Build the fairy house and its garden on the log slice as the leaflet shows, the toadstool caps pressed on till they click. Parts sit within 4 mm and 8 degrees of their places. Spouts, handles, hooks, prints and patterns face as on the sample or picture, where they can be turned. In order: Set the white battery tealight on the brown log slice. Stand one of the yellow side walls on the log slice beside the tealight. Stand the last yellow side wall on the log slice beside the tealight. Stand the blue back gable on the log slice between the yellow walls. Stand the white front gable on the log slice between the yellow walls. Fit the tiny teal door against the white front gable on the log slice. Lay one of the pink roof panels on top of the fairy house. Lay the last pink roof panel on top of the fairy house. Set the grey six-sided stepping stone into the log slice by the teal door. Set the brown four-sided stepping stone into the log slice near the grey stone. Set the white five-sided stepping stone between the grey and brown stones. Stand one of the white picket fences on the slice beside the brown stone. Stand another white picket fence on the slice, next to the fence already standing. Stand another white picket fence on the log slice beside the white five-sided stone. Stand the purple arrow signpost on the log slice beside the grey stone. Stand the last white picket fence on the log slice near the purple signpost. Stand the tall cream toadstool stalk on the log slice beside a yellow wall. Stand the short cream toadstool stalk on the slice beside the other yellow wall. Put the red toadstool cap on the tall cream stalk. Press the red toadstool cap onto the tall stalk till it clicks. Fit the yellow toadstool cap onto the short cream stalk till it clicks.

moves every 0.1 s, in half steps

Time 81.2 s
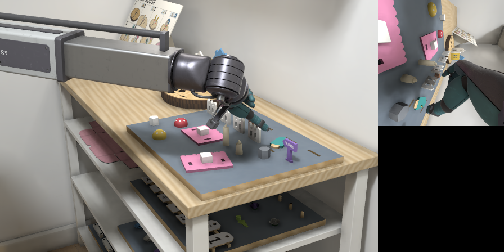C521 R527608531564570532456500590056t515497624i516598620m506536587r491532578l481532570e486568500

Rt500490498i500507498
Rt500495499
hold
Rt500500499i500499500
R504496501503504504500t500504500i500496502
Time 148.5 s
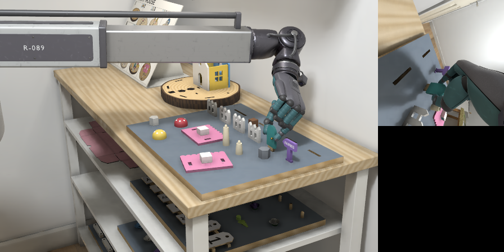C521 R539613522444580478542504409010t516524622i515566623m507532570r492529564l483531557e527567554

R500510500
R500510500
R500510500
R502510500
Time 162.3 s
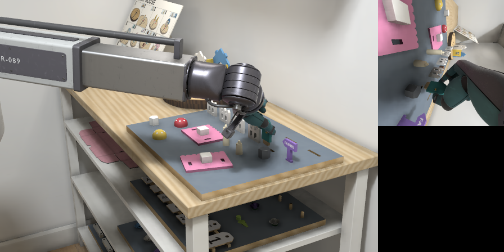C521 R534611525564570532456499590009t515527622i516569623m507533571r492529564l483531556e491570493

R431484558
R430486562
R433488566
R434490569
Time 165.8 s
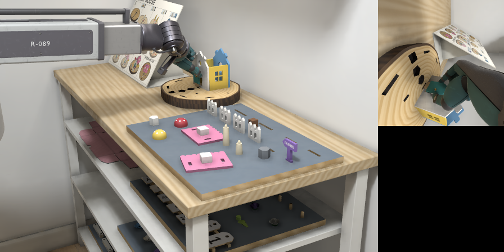C521 R495609640564570533455500589009t515527622i516569623m507533571r492529564l483531556e457568588

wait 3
Rt503514496i501485497m500500499
hold
hold
R502502502502500498500
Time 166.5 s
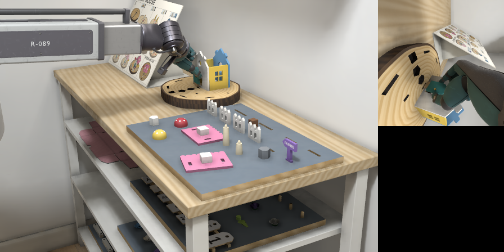C521 R495609640564570533455500589009t517527622i515569623m507533570r492529564l483531556e457568588

R500504502502504491500
R500506502502504491500t500514496
R502506502501502496500
R506506501
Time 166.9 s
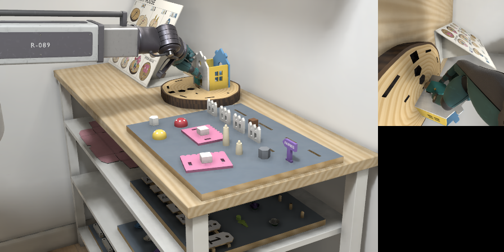C521 R496610641568566532456500590009t517527622i515569623m507533570r492529564l483531556e455570588

R506506501
R504506499
R502500500
hold
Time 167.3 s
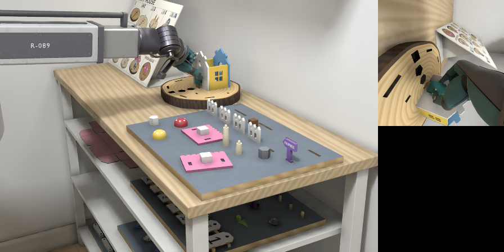C521 R496610641568566532456500590009t516527622i515569623m507533570r492529564l483531556e455570589

hold
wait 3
R504498497498498498500t499514496
R502496498497496496500
R502496498498496498500
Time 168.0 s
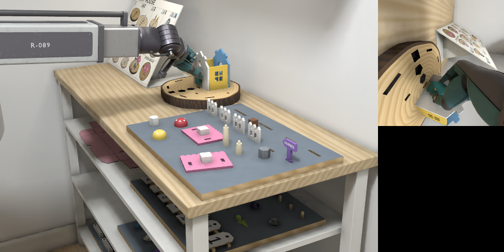C521 R496610641568566533455502589009t516527622i515569623m507533570r492529564l483531556e455570588

hold
R502500500
hold
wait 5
R502502500498502502500
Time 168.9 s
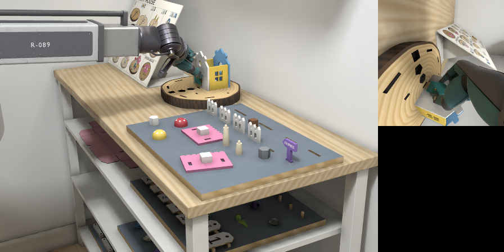C521 R496609641568566533455503589009t515527622i515569623m507533570r492529564l483531556e455569588

R504504501496502503500
R504506501
R504506501
R504498499
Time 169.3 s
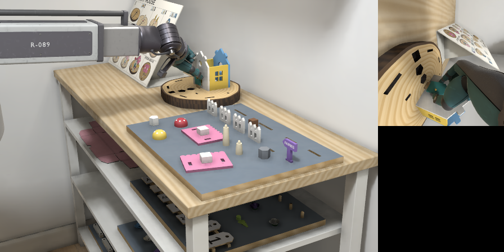C521 R496610641567567531455504589009t515527622i515569623m507533570r492529564l483531556e455569589

hold
hold
R502502502
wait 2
R504502499502500500500
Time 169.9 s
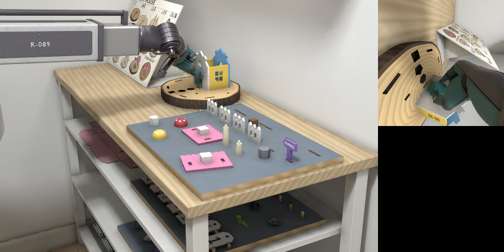C521 R496610641567567531455503589009t515527622i515569623m507533570r492529564l483531556e455569589

R502502500504502497500
R502504500503502495500
R502506500
R502506500
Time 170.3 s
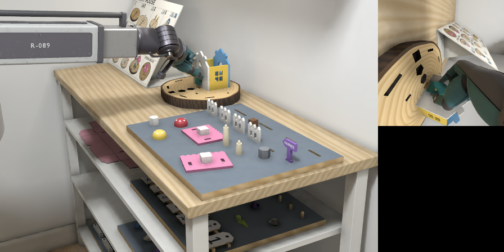C521 R496610641569565531456503590009t515527622i515569623m507533570r492529564l483531556e454570589

R502508500
R504510499
R504512499
R502500500
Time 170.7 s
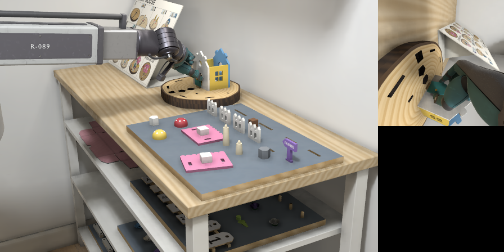C521 R496612641569565532456503590008t514527622i515569623m507533570r492529564l483531556e454572589

hold
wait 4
R504500499
R504502499498500502500
R504504499499500504500
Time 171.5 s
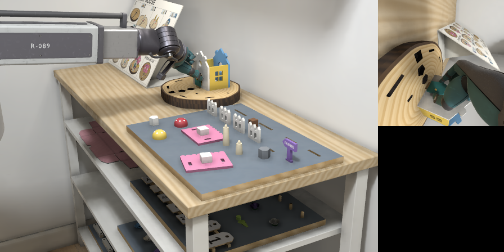C521 R496611641569566531456503590009t515527622i515569623m507533570r492529564l483531556e454571589

R504506499
R504508499498500502500
R504510501
R504512501
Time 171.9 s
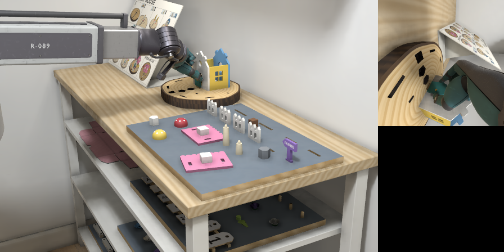C521 R496612641568567531456503590008t514527621i515569623m507533570r492529564l483531556e455571589

hold
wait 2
R502502500
Rt503513497
hold
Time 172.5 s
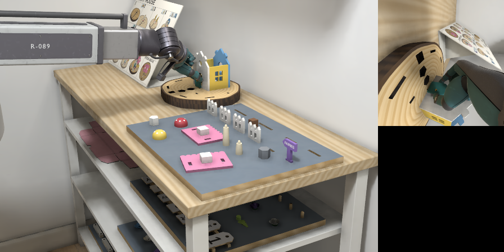C521 R496613641568567531456503590008t513527622i515569623m507533570r492529564l483531556e455572589

R504502499
R502500500
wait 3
R502502500t502511497i502488498
R504504499t501504499i501496499r500500499
R506506499t500499500i500501500r500500499
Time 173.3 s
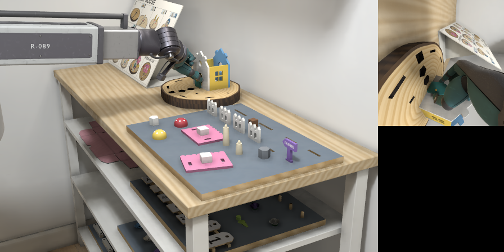C521 R496613641568567531456503590009t514527622i515570623m507533570r493529564l483531556e455571589

R506506499r499500500
Rt500498500r499500500
Ri499500500r500500499
Rt500496500i500502500r500500499
Rt499492500i500505500m500500504r500500503l500500503
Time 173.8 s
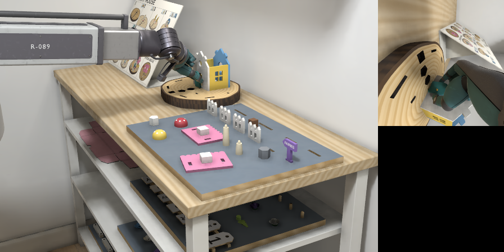C521 R496613641568567531456503590013t515525622i515573623m507533570r492529565l483530557e455572589

Rt500491500m500500507r499501507l500500508
Ri500502500m500502511r499501505l500500506
Rt499495501m500502507r500500503l499502509
Rm500501505r500501503
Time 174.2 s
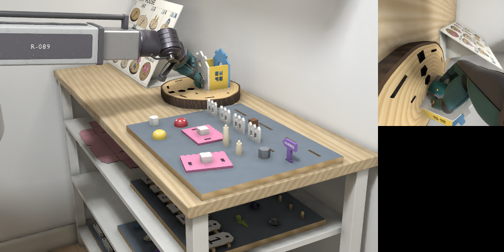C521 R496613641568567531456503590022t515518622i515576623m507534580r492529572l482531565e455572589

R502500500m499501503r500501503
Rt499499500m499501503r500501503l501501504
Ri500499500m500501503r500501503
Rt499500500m500501503r499501503
Rm500501503
R502498500t498501500m500501502l500500501
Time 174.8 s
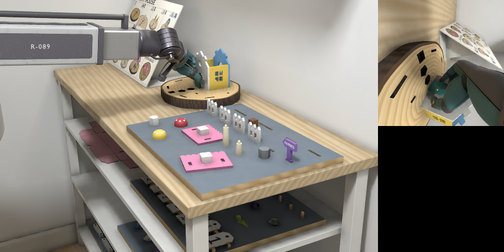C521 R496613641568567531456503590022t516518622i515575623m506535585r491531578l482532570e455572589

R498486500
R496474499t498501500
R501464494t500501500
R506460491t501501500
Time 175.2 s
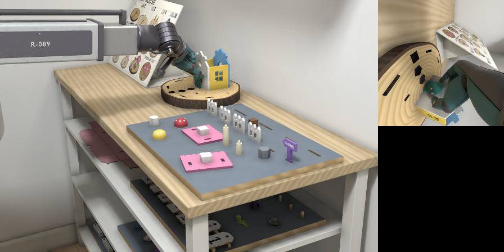C521 R496608640568567531456503590022t514519622i515575623m507536586r491531578l481532570e454568589

R509470484t501501500
R510482480
R511494484
R510502488
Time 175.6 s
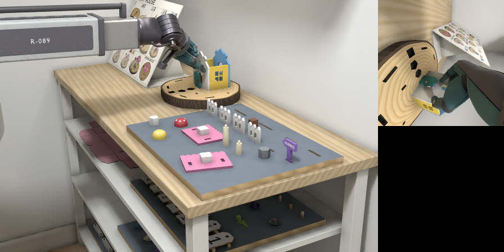C521 R497603637568567531456503590021t515520622i515575623m507536586r491531578l481532570e456564586

R507502493
hold
hold
R500502500
R502504500
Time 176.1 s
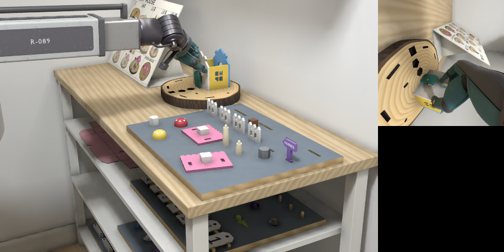C521 R498604636568567531456503590021t515520622i515575623m507536586r491531578l481532570e456564585

R502506498
R502508498
R502508498
R502508500
